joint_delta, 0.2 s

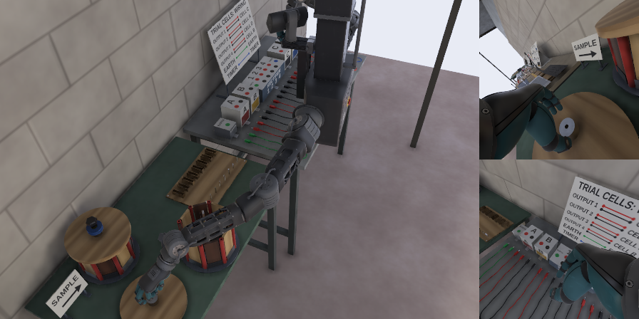R joints 74 101 -26 130 129 -102 48, 252 -320 337, -38 28 -88, 92 6 -38, 13, tips 15 27 125, 15 66 126, 6 43 74, -10 40 66. L joints 54 83 -56 38 73 -43 23, 395 952 71, 7 13 -99, -47 -87 -14, 55, tips 15 -12 124, 24 -82 125, 6 -82 125, -10 -41 66. Torso joints 227. Base. Camera -206 1506 1434, 27 -65 -71, -94 -33 -6

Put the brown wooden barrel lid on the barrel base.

Rt500500500i500500500m500500499r500500500 L482481498473515524491499t500499500i500501500m500501500r500500499 B500500500
